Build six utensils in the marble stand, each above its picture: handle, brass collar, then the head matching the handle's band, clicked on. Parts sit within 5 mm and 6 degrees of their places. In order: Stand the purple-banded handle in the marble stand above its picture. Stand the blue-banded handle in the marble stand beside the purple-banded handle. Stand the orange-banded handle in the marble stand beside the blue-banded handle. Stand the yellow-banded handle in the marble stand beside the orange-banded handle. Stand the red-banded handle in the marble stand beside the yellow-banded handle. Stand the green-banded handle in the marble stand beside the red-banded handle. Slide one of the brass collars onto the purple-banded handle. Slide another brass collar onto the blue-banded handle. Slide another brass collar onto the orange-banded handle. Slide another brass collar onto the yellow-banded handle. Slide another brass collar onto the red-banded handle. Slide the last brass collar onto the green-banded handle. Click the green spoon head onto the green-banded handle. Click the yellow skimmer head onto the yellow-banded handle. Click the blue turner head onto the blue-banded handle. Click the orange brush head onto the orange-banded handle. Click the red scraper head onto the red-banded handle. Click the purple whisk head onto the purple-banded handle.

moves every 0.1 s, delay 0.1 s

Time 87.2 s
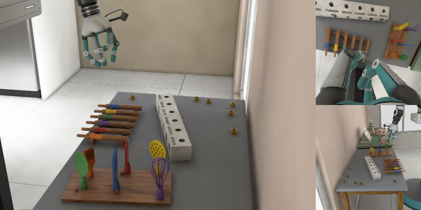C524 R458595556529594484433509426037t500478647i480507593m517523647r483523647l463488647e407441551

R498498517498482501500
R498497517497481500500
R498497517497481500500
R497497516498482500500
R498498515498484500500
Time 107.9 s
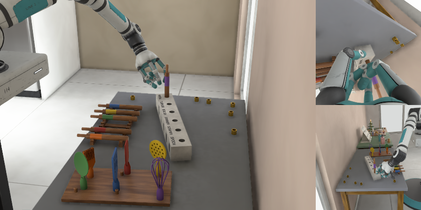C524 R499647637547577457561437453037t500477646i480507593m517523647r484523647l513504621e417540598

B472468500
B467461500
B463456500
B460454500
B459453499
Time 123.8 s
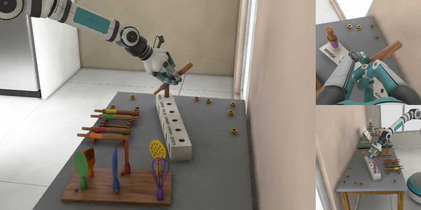C524 R516624593568569526518518403013t500491640i480508591m509515653r493516651l515505621e388544534

R500498498486490494500
R500498498485490494500
R499498498486490494500
R499498498486490494500
R500498498486491494500
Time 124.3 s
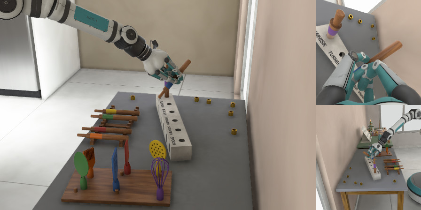C524 R517624592572566521537488408013t500492640i480508591m509515653r493516651l515505621e388544535

R499499499491495496500
hold
hold
hold
R499498499494496498500
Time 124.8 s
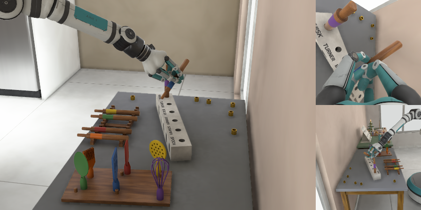C524 R517624592574564518544474414013t500491640i480508591m509515653r493515651l515505621e387544536

R499498498488491495500
R499498498485490494500
R499498498485491494500
R499499498485491494500
R500499498485490494500
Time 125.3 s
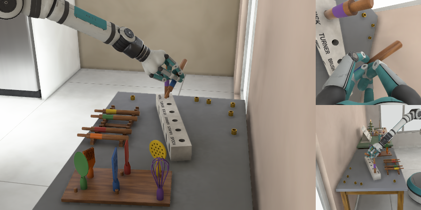C524 R518624591577562515552453428013t500491640i480508591m509515653r493515651l515505621e387544536

R500499498485490494500
R499498498485491494500
R499498498485491494500
R499498498485491494500
R499499498485492494500
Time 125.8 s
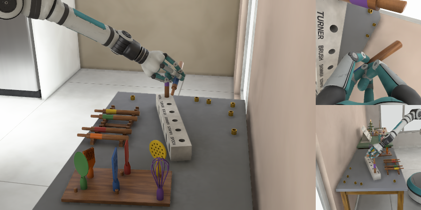C524 R518624591581557513556430456013t500492640i480508591m509515653r493516651l515505621e387544537

R499499498484492494500
R499499498484491494500
R499499498485491494500
R499499497485492494500
R499499498484492494500
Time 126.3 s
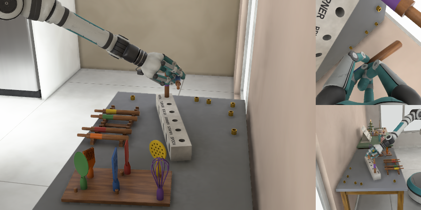C524 R519624590586550511551415488013t500491640i480508591m509515653r493515651l515505621e386545538

R499498498484492494500
R499499498485492494500
R500499497485492494500
R500499497484492494500
R499499498484492494500
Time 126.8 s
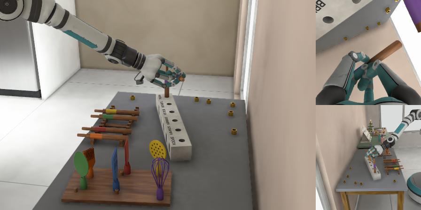C524 R520624589590543511540411522013t500491640i480508591m509515653r493515651l515505621e387545538

R499499498484492494500
R500499498484493493500
R500499497485493493500
R499499498484493493500
R499498497484493493500
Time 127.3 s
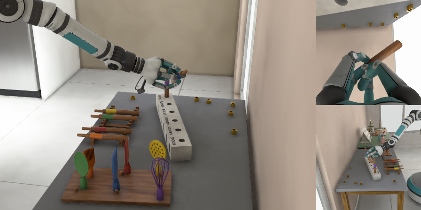C524 R520624589593535512524419553013t500492640i480508591m509515653r493516651l515505621e387547538

R499499498484493493500
R500499497484494493500
R500499497484494493500
R500500497484494493500
R500500497484494493500
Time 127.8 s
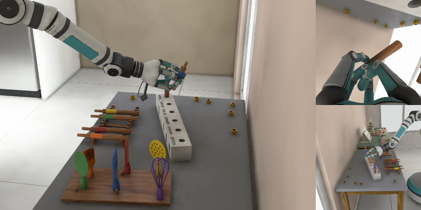C524 R521624588595526514505438578013t500491640i480508591m509515653r493516651l515505621e388548538

R500500498484494492500
R500500498484494492500
R499500499485494492500
R499501500485494492500
R498501500484495492500
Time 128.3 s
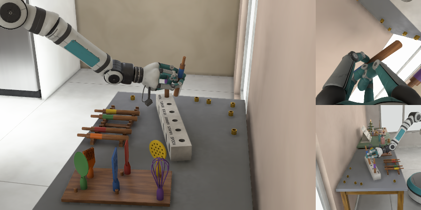C524 R521624587597517519488465593013t500491640i480508591m509515653r493515651l515505621e389551537

R498500501484495491500
R497501503484495491500
R494503506485496492500
R491503511488496493500
R486506518493498496500
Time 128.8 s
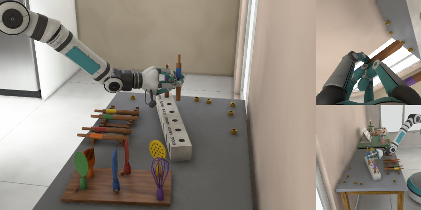C524 R520626589597508524476497597012t500492640i480508591m509515653r493516651l515505621e390556537

R483508523
R485506520
R490504512
R495502505
R497500501500499500500
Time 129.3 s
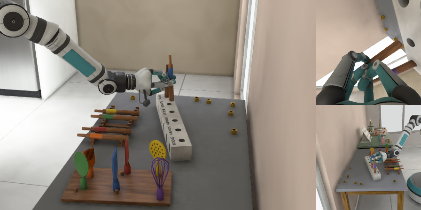C524 R514630599597506525474504597013t500492640i480508591m509515653r493516651l515505621e387559542

hold
hold
R499499499501503500500
R498500499503507501500
R498501499504510502500
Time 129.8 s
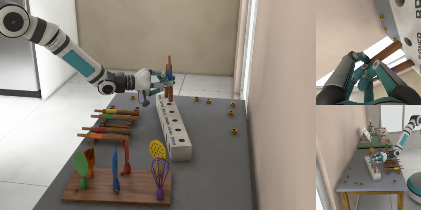C524 R513630599597506524475504597013t500491640i480508591m509515653r493515651l515505621e387559543

R498502498505512503500
R498504498505511502500
R498506498503508501500
R498507498501504501500
R498506499
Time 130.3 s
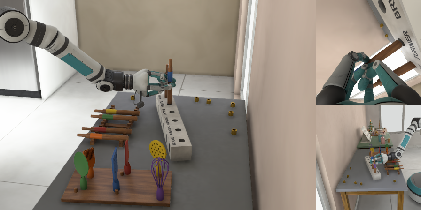C524 R513633598599509507494495600013t500492640i480508591m509515653r493516651l515505621e385565547

Rt500498499
Rt500494500l500501501
Rt500492501l500502501
Rt500496499m497492496r501493497l500504500
R498500499t500504497m498494498r502496498
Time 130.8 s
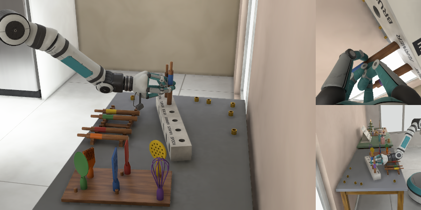C524 R513635598599509506495495600013t500484642i480507592m509511651r493511650l515504622e385567547

R498509499t500513493
R499517499
R499519499t500511497
R498515499t500515492
R498509499l500501500
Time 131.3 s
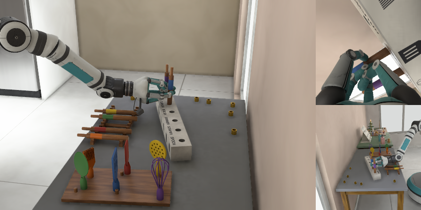C524 R513642598599509506495495600012t500486641i480508591m508512652r493512651l514507622e385573547

R499501499t500512493
Rt500510494l500501501
Rt500508495
Rt500492500m503504501r496505501l500500499
Rt500490502m504505501r495504501l500500499
Rt500490502m505504501r493503501
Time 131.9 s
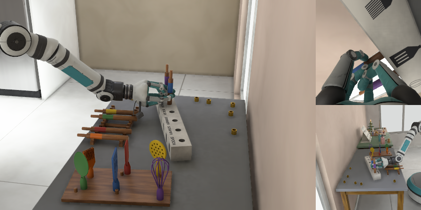C524 R512644598599509506495495600018t500485641i480507591m510515653r492516651l513507622e385575547

Rt500492501m505504501r494503501l501501500
Rt500499499m504505500r496505500
Rt500503498m503505500r497506500
Rt500503499m503505500r497506500
Rt500499503m503505500r497505500
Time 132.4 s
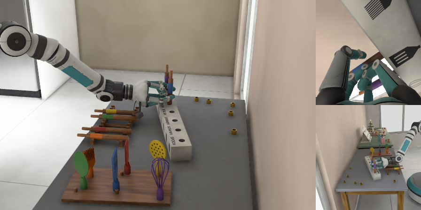C524 R512644598599509506495495600033t500479642i480507591m516522653r485522652l514507622e385575547

Rm502503499r499502499
Rm500501499
Rt500499501m499498498r502498498
Rm498497498r502498498
Rm498497498
R498498499
R487494498
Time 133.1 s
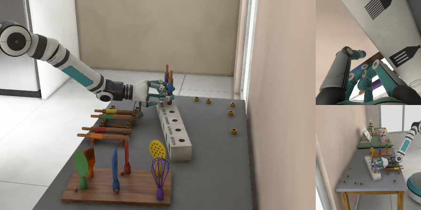C524 R512644598599509506495495600035t500477645i480507591m516522651r485522649l514507622e385575547

R476490497501500500500
R473487494504502502500m501501499r499500499
R476488489507505504500t500501501m502503499r498501498
R482490488511507505500m503504499
R486493489513509507500m502502499
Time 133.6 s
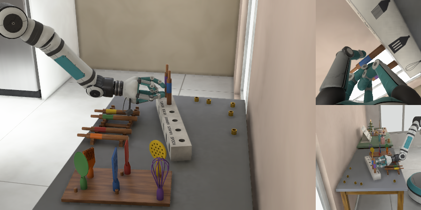C524 R502640595599512503498490599035t500477646i480507592m516522649r485522648l513507623e383560549

R489493490514510508500m501500498
R489493490515510507500m499499498
R489494490515510507500r500500499
R489494491514510507500m500500499
R490494490514511506500
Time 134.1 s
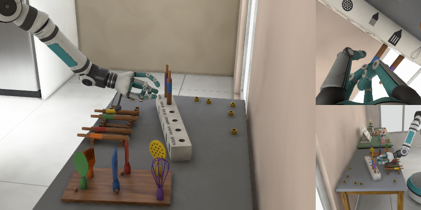C524 R496638589596527491518465592036t500478646i480507592m516523647r483523647l513507623e380548549

R489495490515511505500
R489495490515511505500
R489494489514511505500
R490495489514511505500
R490496489514511505500
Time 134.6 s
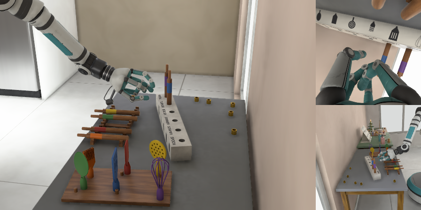C524 R490636584590540482540445573037t500478646i480507592m517523646r484523646l513507623e377539548

R490496489514512504500
R489497489514512504500
R489497489514512504500
R490497489514512504500
R489498489514512504500
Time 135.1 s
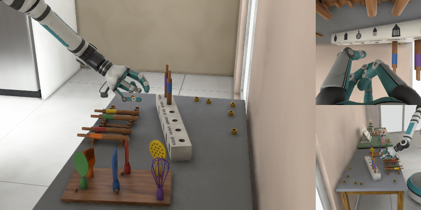C524 R485635578581554475558432545037t500478646i480507592m517523646r483523646l513507623e375532546

R489498489514513503500
R489498489513513503500
R490499489513513503500
R490500489513513502500
R490500489513513502500
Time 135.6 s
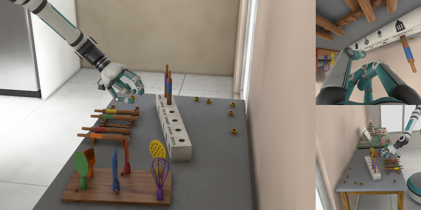C524 R479635572570566473570429511037t500478646i480507592m517523646r483523646l513507623e374526542

R489500489513513502500
R489501489513514502500
R490502489513514502500
R490502489513514502500
R490502489512514502500
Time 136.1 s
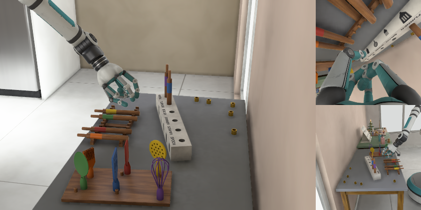C524 R474637566561575473571434475037t500478646i480507592m517523646r483523646l513507623e373522538

R490502489512514502500
R490503489512514501500
R490503489512514501500
R490503489512515501500
R490504489512515501500
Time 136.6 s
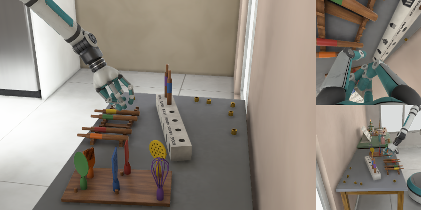C524 R469639561551583477561446442037t500478646i480507592m517523646r483523646l513507623e373518534

R490504490511515501500
R490504490511515501500
R490505489511515501500
R490506489511515501500
R491505490511515501500
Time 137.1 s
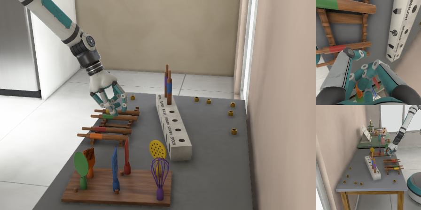C524 R464642555543588482541462417037t500478646i480507592m517523646r483523646l513507623e373515530

R491505490511515501500
R490506490511515500500
R490506490510515500500
R491506490510515501500
R491507490510515501500
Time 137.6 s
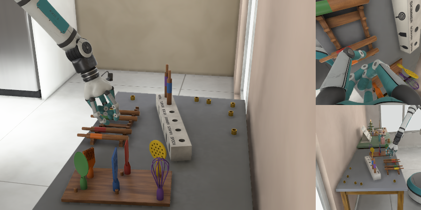C524 R459646550538592489515482403037t500478646i480507592m517523646r483523646l513507623e373513526

R492506491510515500500
R492506491508514500500
R493505493506510500500
R495504496504506500500
R497501497502503500500
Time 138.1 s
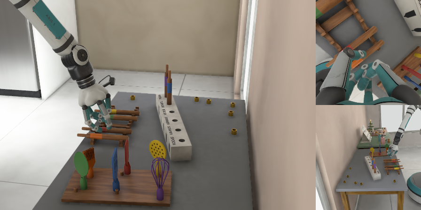C524 R455650546535594495489498401037t500478646i480507592m517523646r483523646l513507623e374512523

hold
hold
R499499500
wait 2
R499507500
R499515500
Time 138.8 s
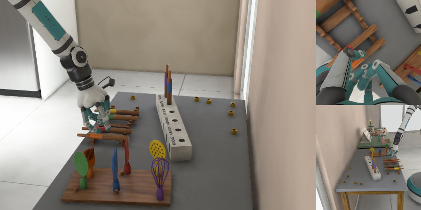C524 R454651545534594495487500401037t500478646i480507592m517523646r483523646l513507623e374512522

R499516500
R499514500
R499512500
R498510499
R499505499
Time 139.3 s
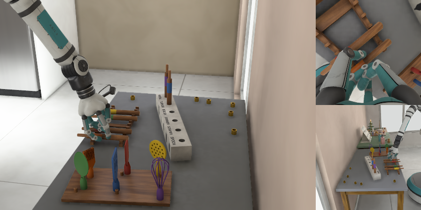C524 R454659545534594495487500401037t500478646i480507592m517523646r483523646l513507623e378518524

R499501499
hold
hold
Rt500506500m496495500r503495500
hold
Rm496495500r503495500
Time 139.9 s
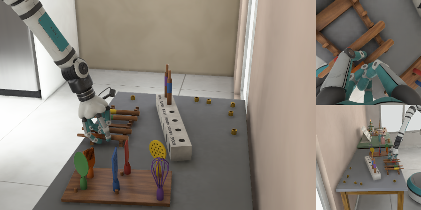C524 R454661545534594495487500401031t500481646i480507592m515521647r485521646l513507623e379519525

Rm496495500r504495500
Rm496495500r504495500
Rm497495500r504495500
Rm497495500r504495500
Rt500502500m497494500r503495500
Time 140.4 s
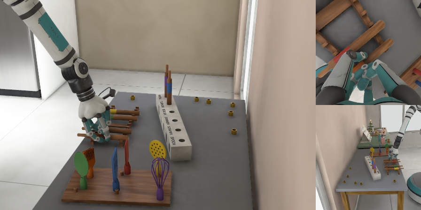C524 R454661545534594495487500401020t500483647i480507592m511516648r489515647l513507623e379519524

Rt500504499r503494500
Rt500508496m498494499
Rt500510494m498494499r502494499
Rm498493499r502493498
R499498500
